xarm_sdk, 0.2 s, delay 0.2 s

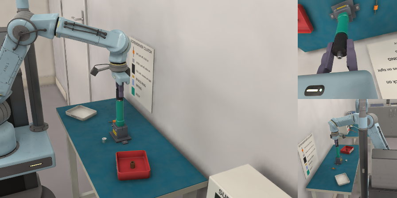R 287 467 202, 0 1 -100, -100 8 0, 26. Base. Camera 1323 72 669, -81 42 -41, 44 90 3
arm.set_servo_cartesian([287.1, 467.3, 202.4, -179.9, 0.5, -94.5])
arm.set_gripper_position(312)
base.move(0.0, 0.0, 0.0)

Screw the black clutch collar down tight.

arm.set_servo_cartesian([293.9, 475.7, 200.3, -180.1, -0.6, -143.8])
arm.set_gripper_position(0)
base.move(0.1, 0.0, 0.0)
